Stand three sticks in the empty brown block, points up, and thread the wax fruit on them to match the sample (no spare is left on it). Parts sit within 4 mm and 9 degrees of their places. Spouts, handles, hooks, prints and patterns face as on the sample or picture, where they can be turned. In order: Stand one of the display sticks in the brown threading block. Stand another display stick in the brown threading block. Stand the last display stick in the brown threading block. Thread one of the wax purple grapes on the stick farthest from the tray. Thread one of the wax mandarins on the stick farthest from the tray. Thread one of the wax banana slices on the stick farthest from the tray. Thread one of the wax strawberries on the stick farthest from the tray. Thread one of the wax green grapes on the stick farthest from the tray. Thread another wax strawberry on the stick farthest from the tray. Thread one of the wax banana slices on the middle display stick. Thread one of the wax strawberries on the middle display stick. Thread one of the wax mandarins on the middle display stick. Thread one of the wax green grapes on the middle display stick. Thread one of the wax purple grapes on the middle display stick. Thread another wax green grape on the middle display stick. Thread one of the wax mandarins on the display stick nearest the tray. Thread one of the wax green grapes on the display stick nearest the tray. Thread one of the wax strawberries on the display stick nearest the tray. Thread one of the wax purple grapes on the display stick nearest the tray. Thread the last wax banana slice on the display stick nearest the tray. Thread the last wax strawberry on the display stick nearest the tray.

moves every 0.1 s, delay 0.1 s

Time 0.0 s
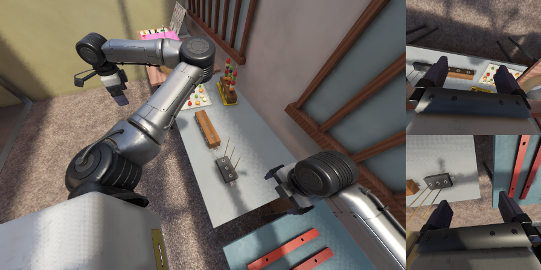C555 R559609273500600500538500407094e583571195 L414593365500600500462500592094e495550354 E568555

hold
R500498500 L500499500
R500495500e500495500 L500495500e500495500
R500490500e500489500 L500489500e500489500
R500485500e500484500 L500484500e500484500
R500480500e500481500 L500481500e500481500
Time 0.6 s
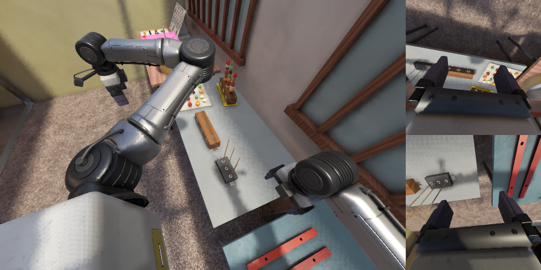C555 R560611273500600500538500407094e584573195 L415594365500600500462500592094e496553355 E568555

R500475500e500478501 L500476500e500478500
R500473500e500476501 L500474501e500477500
R500477501e500477500 L500476501e500478500
R500480500e500479500 L500480500e500479500
R500480500e500480500 L500480499e500479500
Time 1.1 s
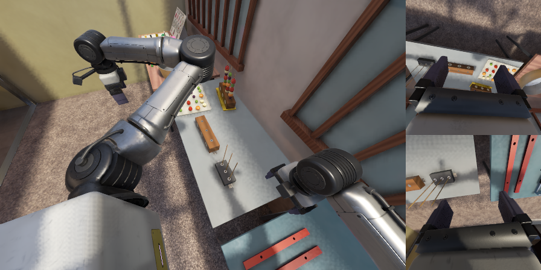C555 R561610273500600500538500408094e585573196 L415593364500600500461500592094e496553355 E568555

R500478500e500478500 L500478500e500478500
R500479500e500479500 L500479500e500479500
R500479500e500480500 L500479500e500479500
R500479500e500479500 L500479500e500479500
R500480500e500479500 L500480500e500479500
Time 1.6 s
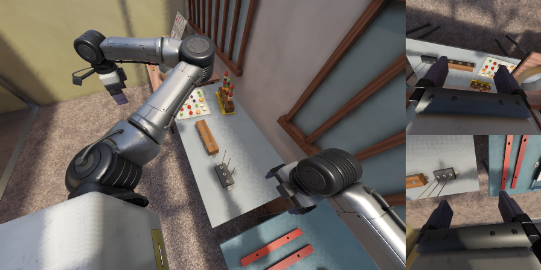C556 R563609273500600500538500407094e587573195 L418593365500600500462500592094e499553355 E568555

R500480500e500479500 L500480500e500480500
R500479500e500479500 L500479500e500480500
R500479500e500480500 L500479500e500480500
R500480500e500480500 L500480500e500480500
R500481500e500481500 L500481500e500480500
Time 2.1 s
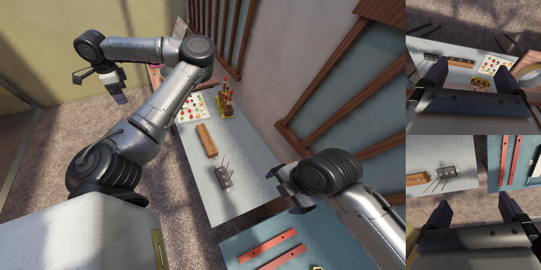C555 R561610272500600500537500407094e584574194 L418594366500600500463500593094e498554355 E568555

R500481500e500480500 L500481500e500480500
R500481500e500480500 L500481500e500480500
R500481500e500481500 L500481500e500480500
R500481500e500481500 L500481500e500480500
R500483500e500481500 L500483500e501481500
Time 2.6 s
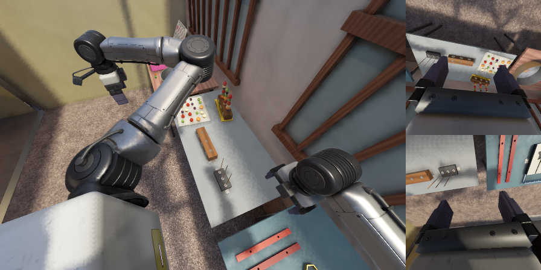C556 R562606269500600500536500407094e584570191 L418590364500600500463500593094e499549352 E568555

R500487500e500484500 L501487500e501484500
R500492500e500490500 L500492500e502490500
hold
hold
L500499500
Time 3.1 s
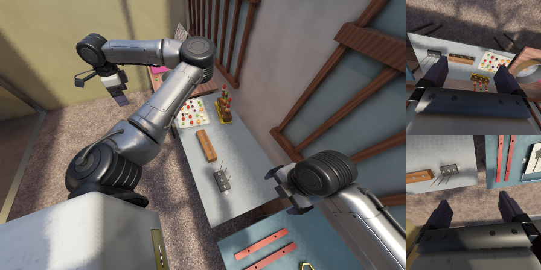C556 R563614274500600500538500408094e587575196 L418598366500600500462500592094e499555356 E568555

hold
hold
B500501500
B500504500
B500511499
B500518498
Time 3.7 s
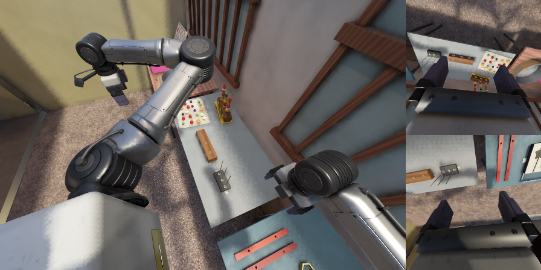C556 R563614274500600500538500407094e587575196 L418597366500600500462500592094e499555356 E568555

B501525497
B501531496
B500538496
B500544496
B501549495
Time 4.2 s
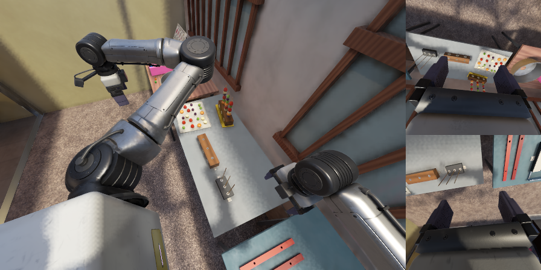C556 R559611274500600500537500407094e582573196 L414595366500600500462500593094e495552356 E568555

B501553494
B500558494
R499500500 B500562493
B500565493
B499567493
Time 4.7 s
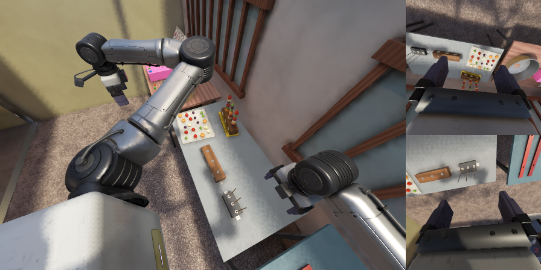C555 R559612276500600500537500407094e582574198 L415596369500600500463500593094e496553359 E568555

B498570492
B498572492
B498573492
B498572493
B497571493
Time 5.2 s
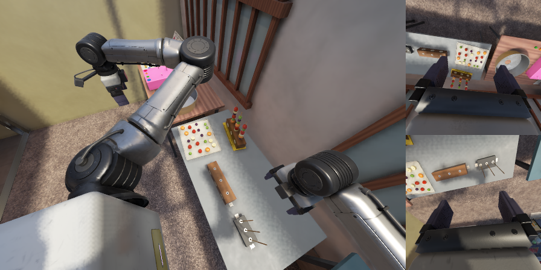C556 R559612277500600500537500407094e582574199 L415596370500600500463500593094e495553360 E568555

B497570492
B497568492
B496565493
B496562494
B496559494
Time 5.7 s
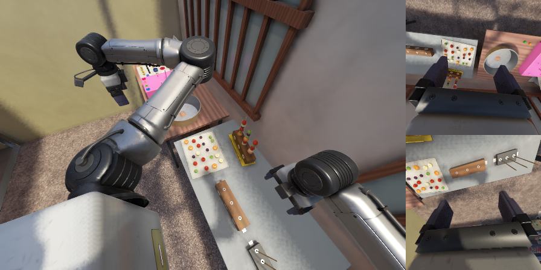C555 R562609277500600500537500407094e585571199 L418593370500600500463500593094e499550359 E568555

B496554494
B496549494
B496544495
B497539496
B497532497
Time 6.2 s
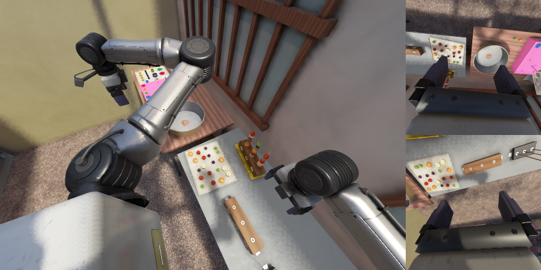C555 R558612276500600500538500407094e582574198 L413596368500600500462500592094e495554357 E568555

B497525497
B498519498
B499513499
hold
hold
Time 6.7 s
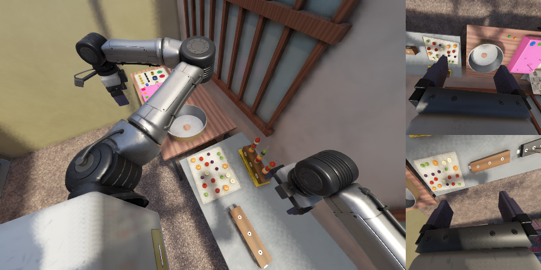C556 R560612273500600500538500408094e584574195 L414596365500600500462500592094e495554355 E568555

hold
hold
hold
hold
hold
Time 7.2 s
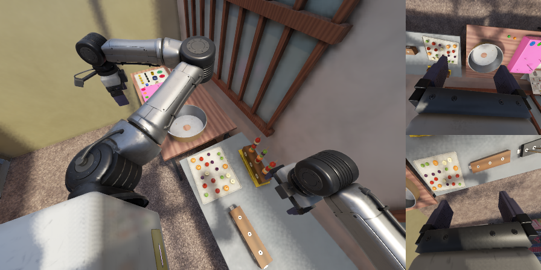C556 R560612273500600500538500408094e584574195 L414596364500600500461500592094e496554354 E568555

E488502
E463505
E429510
E397514
E372518
E358520
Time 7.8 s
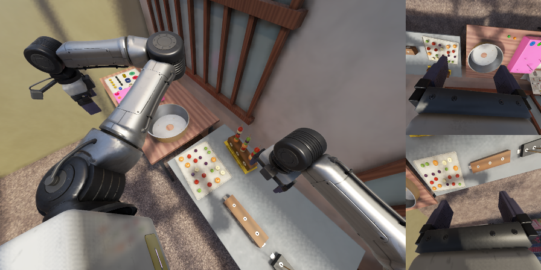C557 R552611285500600500554500416094e589572213 L392594349500600500446500584094e474552354 E554557

E358520
E372518
E397514
E432510
hold
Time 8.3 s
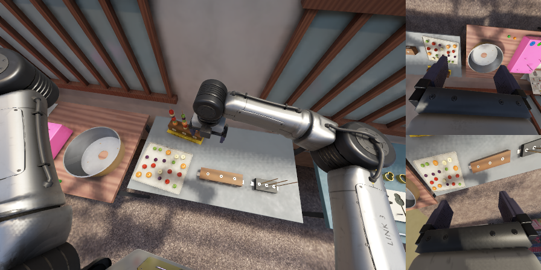C563 R502613308500600500596500472094e578575278 L339597253500600500404500528094e398554310 E513563

hold
hold
hold
hold
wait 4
L499500500500501501500
